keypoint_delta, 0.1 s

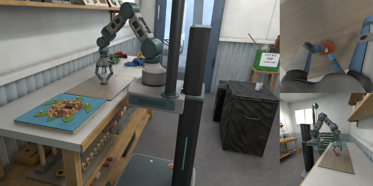R -244 460 1451, 0 100 0, -100 0 -10, 20, tips 0 -19 157, 124 0 138, 0 20 157, -124 0 138. Base. Camera 1309, 1 36 93, 100 -3 0

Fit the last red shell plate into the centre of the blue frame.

R500509500493500499507500501t500504500i499500501m500495500r500500500
